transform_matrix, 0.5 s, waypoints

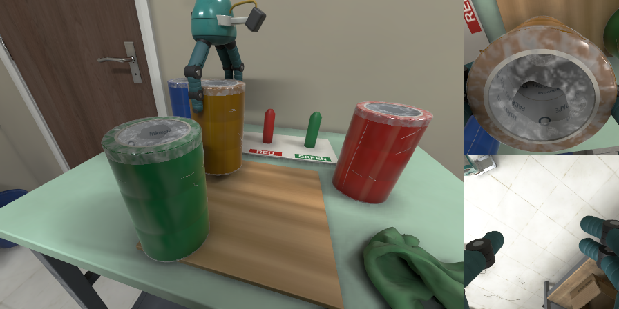R 395 -332 259, 0 0 -100, 93 -38 0, 70, tips 0 -44 146, 12 43 146, -12 43 147. L 405 346 181, 0 -1 -100, -96 -26 0, 98, tips 0 59 146, 12 -56 147, -12 -56 147. Base. Head 46 30. Camera 171 65 264, 60 62 -50, 72 -70 0
right matrix: 0.378 0.926 0.001 0.395 0.926 -0.378 0.000 -0.332 0.001 0.001 -1.000 0.259; gripper: 0.070; thumb: 0.000 -0.044 0.146; index: 0.012 0.043 0.146; middle: -0.012 0.043 0.147
left matrix: 0.263 -0.965 -0.002 0.405 -0.965 -0.263 -0.005 0.346 0.004 0.003 -1.000 0.181; gripper: 0.098; thumb: 0.000 0.059 0.146; index: 0.012 -0.056 0.147; middle: -0.012 -0.056 0.147
base: 0.000 0.000 0.000
head: 0.801 0.523

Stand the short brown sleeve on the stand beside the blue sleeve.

right matrix: 0.378 0.926 0.000 0.395 0.926 -0.378 0.001 -0.332 0.001 -0.001 -1.000 0.258; thumb: 0.000 -0.044 0.145; index: 0.012 0.042 0.146
left matrix: 0.450 -0.893 0.001 0.506 -0.893 -0.450 -0.005 0.407 0.005 0.001 -1.000 0.274; gripper: 0.083; thumb: 0.000 0.025 0.144; index: 0.012 -0.026 0.146; middle: -0.012 -0.025 0.146
head: 0.799 0.523
